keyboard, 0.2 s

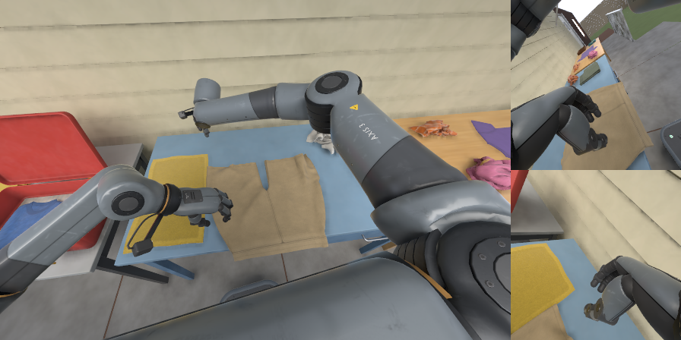R -212 451 567, 0 100 -1, -53 0 85, 32, tips 17 22 123, 26 71 124, 6 71 124, -15 71 121. L -108 443 182, 8 100 3, -92 9 -37, 32, tips 17 -22 123, 26 -71 125, 6 -71 124, -15 -71 121. Base. Head -14 52. Camera 1523, 0 78 62, 100 0 0

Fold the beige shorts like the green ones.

R> f18 L> f17
